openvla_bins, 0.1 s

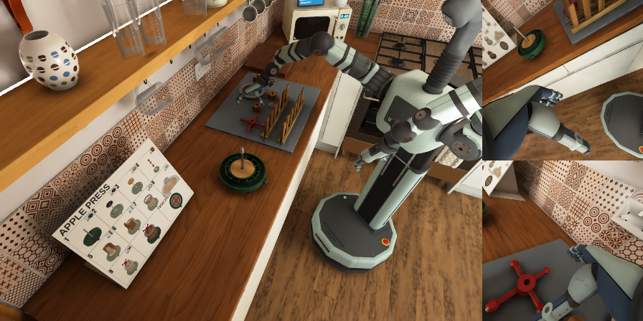R 46 -281 1361, -2 89 45, -100 -5 5, 81, tips 13 -24 95, 18 103 96, 4 104 96, -11 104 93. L 496 8 1029, 39 51 77, 92 -21 -32, 81, tips 13 10 103, 18 -89 104, 3 -89 105, -11 -90 102. Base. Camera 941, -1 -66 -75

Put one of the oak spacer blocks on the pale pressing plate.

135 119 143 127 132 131 255 128 128 128 128 128 128 128 128 128 128 128 128 128 128 128 128 128 128 255 128 128 128 128 128 128 128 128 128 128 128 128 128 128 128
